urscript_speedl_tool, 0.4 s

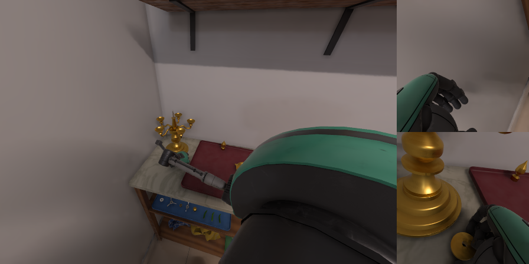R -110 607 548, -22 94 27, 75 -1 66, 30, tips 16 16 107, 16 78 107, 6 44 74, -10 40 66, -21 39 60. L -346 618 -73, -1 100 -5, 68 -3 -73, 39, tips 15 -20 124, 21 -74 125, 4 -74 126, -12 -75 122, -28 -76 109. Base. Head -46 34. Camera 605, 1 57 82, 100 -1 0

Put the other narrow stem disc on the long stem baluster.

speedl(in_tool([0.000, 0.000, 0.000, 0.00, 0.00, 0.00]), a=5) # right
rq_move(198) # right
set_thumb([0.000, 0.017, -0.002]) # right
set_index([-0.001, -0.007, 0.000]) # right
set_middle([0.000, 0.000, 0.000]) # right
set_ring([0.000, 0.000, 0.000]) # right
set_little([0.000, 0.000, 0.000]) # right
speedl(in_tool([0.000, 0.000, 0.000, 0.00, 0.00, 0.00]), a=5) # left
rq_move(152) # left
set_thumb([0.000, 0.000, 0.000]) # left
set_index([0.000, 0.000, 0.000]) # left
set_middle([0.000, 0.000, 0.000]) # left
set_ring([0.000, 0.000, 0.000]) # left
set_little([0.000, 0.000, 0.000]) # left
set_base([0.000, 0.000, 0.000])
set_head([0.00, 0.00])
